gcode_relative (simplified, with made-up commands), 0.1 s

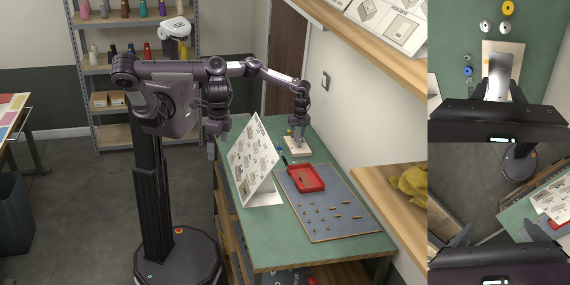R 396 -347 496, 0 0 -100, 0 100 0, 110. L 544 490 85, 0 0 -100, 88 47 0, 47. Base. Camera 792 -1378 1238, -31 78 -55, 93 36 -1

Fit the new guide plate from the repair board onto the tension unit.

T2 G91 G1 X0.1 Y-0.4 Z-2.2 A0.0 B0.0 C0.0 S38.4
